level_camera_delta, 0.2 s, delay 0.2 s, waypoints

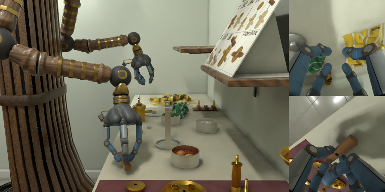R -77 384 873, 5 94 -34, 99 0 13, 19, tips 0 -21 181, -25 0 126, 4 17 181, -45 0 179. L 10 241 1735, 26 95 16, -62 4 78, 44, tips 0 32 179, 32 0 179, 0 -31 179, -32 0 179. Camera 1209, 0 19 98, 100 2 0

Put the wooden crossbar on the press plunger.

R501486513500500500484t500507497i500500500m501495498r500500500 L500500500499501501501t500500500i500500500m500500500r500500500
